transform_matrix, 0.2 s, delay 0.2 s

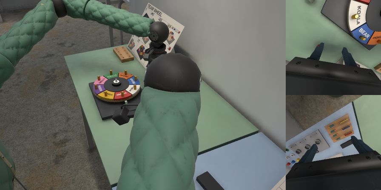R 598 -267 287, 0 0 -100, 11 99 0, 110. L 778 342 101, -1 0 -100, -46 89 1, 60. Base. Camera 473 -559 706, 21 77 -60, 96 -26 -1
right matrix: -0.994 0.111 -0.002 0.598 0.111 0.994 -0.001 -0.267 0.002 -0.001 -1.000 0.287; gripper: 0.110
left matrix: -0.885 -0.465 -0.010 0.778 -0.465 0.885 0.001 0.342 0.008 0.006 -1.000 0.101; gripper: 0.060
base: 0.000 0.000 0.000

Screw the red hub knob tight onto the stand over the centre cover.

right matrix: -0.994 0.111 -0.001 0.599 0.111 0.994 0.000 -0.268 0.001 0.000 -1.000 0.286
left matrix: -0.864 -0.504 0.004 0.858 -0.504 0.864 0.005 0.319 -0.006 0.002 -1.000 0.064
